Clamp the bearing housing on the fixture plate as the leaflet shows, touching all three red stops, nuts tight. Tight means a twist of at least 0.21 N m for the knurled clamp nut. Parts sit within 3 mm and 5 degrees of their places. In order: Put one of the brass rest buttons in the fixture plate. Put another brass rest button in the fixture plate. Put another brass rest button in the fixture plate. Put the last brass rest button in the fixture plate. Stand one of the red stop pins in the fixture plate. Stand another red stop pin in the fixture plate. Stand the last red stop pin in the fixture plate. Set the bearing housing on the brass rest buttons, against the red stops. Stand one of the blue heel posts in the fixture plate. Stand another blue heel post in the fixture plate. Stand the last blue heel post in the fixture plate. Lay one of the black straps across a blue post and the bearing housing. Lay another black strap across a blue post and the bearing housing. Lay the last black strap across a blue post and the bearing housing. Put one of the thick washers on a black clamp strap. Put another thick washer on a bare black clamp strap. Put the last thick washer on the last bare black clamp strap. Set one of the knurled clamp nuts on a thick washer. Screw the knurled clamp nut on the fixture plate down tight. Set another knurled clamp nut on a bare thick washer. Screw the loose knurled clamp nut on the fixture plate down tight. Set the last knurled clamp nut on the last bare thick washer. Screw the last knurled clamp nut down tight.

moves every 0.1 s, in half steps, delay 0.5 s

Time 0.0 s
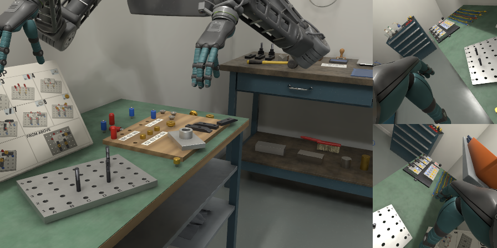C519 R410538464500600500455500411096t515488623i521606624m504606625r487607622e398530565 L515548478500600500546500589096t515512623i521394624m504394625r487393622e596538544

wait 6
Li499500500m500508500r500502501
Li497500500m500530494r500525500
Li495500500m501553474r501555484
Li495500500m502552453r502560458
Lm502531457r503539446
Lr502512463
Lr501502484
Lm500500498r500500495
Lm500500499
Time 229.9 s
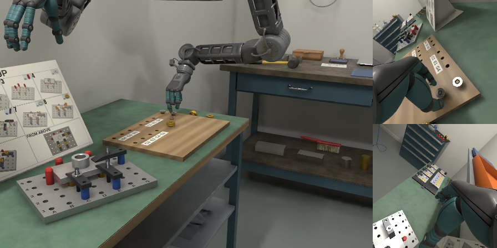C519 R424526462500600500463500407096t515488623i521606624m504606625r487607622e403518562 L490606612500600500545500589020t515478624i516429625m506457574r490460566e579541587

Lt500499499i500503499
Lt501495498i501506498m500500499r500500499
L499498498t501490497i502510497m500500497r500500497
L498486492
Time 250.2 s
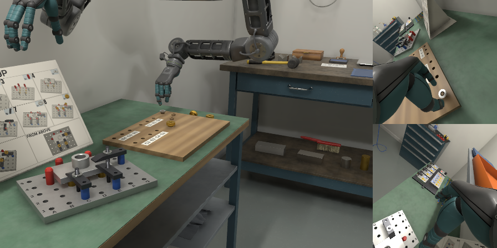C519 R424526462500600500463500407096t515488623i521606624m504606625r487607622e403518562 L479600620499600500545501589021t515479625i515428625m506457575r490460566e570542596

L495530491
L497534490t500494500i500505500
L498530494
L499522498i500505500
Lt500495500i500505500
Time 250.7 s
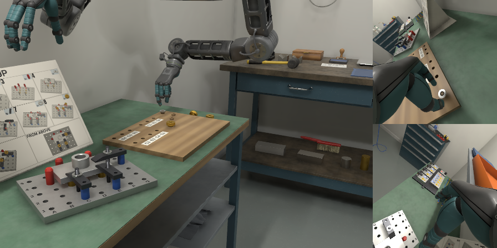C519 R424526462500600500463500407096t515488623i521606624m504606625r487607622e403518562 L479601619500600500545500589021t515479625i515428625m506457575r490460566e570542596

L501504502t500495500i500505500
Li500505500
L500500500t500498499i500503499
Lt500494498i501507498m500500498r500500499
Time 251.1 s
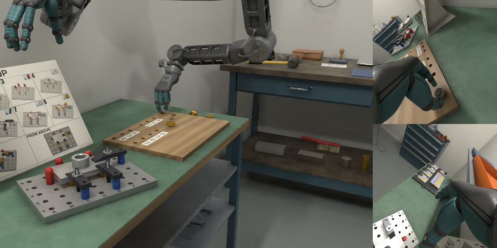C519 R424526462500600500463500407096t515488623i521606624m504606625r487607622e403518562 L479608618500600500545500589016t515475625i515431626m506457575r490460566e569542595

Lt500490497i501510497m500500497r500500497
L500498500t501488497i502511497
L498482494t501490497i501509497m500500497r500500497
L496464485t501494499i501505499m500500497r500500497
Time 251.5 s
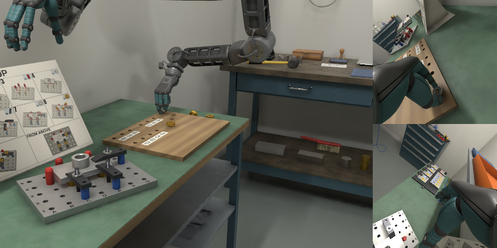C519 R424526462500600500463500407096t515488623i521606624m504606625r487607622e403518562 L479609618500600500545500589010t515471625i515435626m506457575r490460566e568543595

L491458455500504500500t500498500m500500497e513504473
L487464425500508500500t500501501i500499501m500500497r500499497e517508451
L484476403500510500500t499501502i499499502m500500505r500500505e516510441
L489488432t499499501i499500501
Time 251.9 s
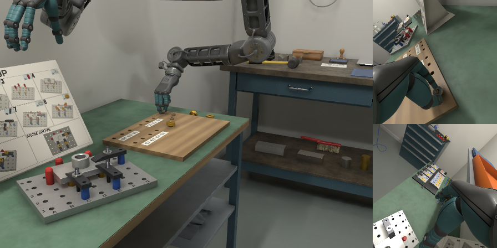C519 R424526462500600500463500407096t515488623i521606624m504606625r487607622e403518562 L479609618500600500545500589008t515470624i515437625m507456572r490460563e568543595

L495496474t500497501i500502501
L498500501t500495500i501505500
Lt500495500i501505500
Lt500495500i501506500
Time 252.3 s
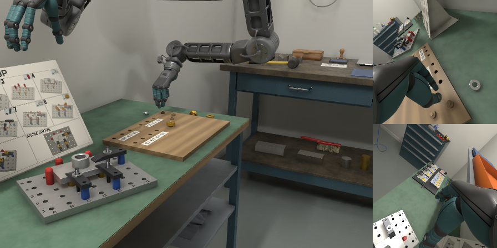C519 R424526462500600500463500407096t515488623i521606624m504606625r487607622e403518562 L477601607500600500549500587001t516465623i516443624m507456568r490459560e572544586

Lt500497499i500504499
Lt501493498i501507498m500500498r500500499
L500500500t500497498i500502499
Lt500511502i499485503m500500499
